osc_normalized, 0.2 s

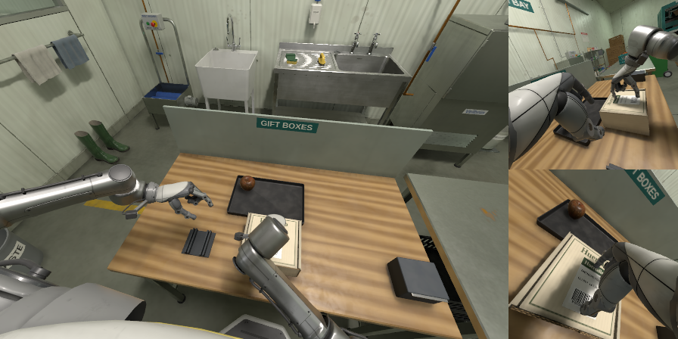R 429 35 109, -9 -7 -99, 100 -1 -9, 56, tips 11 2 134, 17 102 134, 7 47 80, -11 44 71. L 423 279 208, -2 -57 -82, -62 65 -43, 35, tips 13 -15 134, 16 -86 136, 7 -47 81, -11 -44 72. Camera 130 23 779, 66 16 -73, 24 -97 0

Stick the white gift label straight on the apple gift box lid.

[-0.051, -0.006, 0.000, 0.000, 0.000, 0.000, -0.07, 0.000, 0.000, 0.000, 0.000, -0.013, 0.007, 0.000, 0.000, 0.000, 0.000, 0.000, 0.000, 0.000, 0.000, 0.000, 0.000, 0.000, 0.000, 0.33, 0.000, 0.000, 0.000, 0.000, 0.000, 0.000, 0.000, 0.000, 0.000, 0.000, 0.000, 0.000]
